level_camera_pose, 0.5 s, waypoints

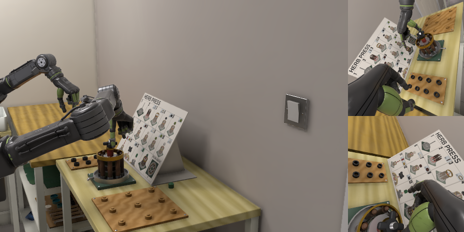R -209 474 1508, 0 100 0, 27 0 96, 65, tips 11 -5 123, 15 106 123, 6 44 74, -10 40 66, -22 39 60. L -438 400 1688, 0 100 0, -95 0 32, 12, tips 15 -28 124, 15 -66 126, 7 -43 74, -10 -40 66, -21 -39 60. Base. Camera 614, 0 24 97, 100 0 0
R448619627500600500527500596065t500500500i500500500m500500500r500500500l500500500 L391600672500600500405500532012t500500500i500500500m500500500r500500500l500500500 B500500500

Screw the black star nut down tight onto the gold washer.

R445619627500600499527501596068t507497500i500500501l501500499 L391600672500600500405500532011
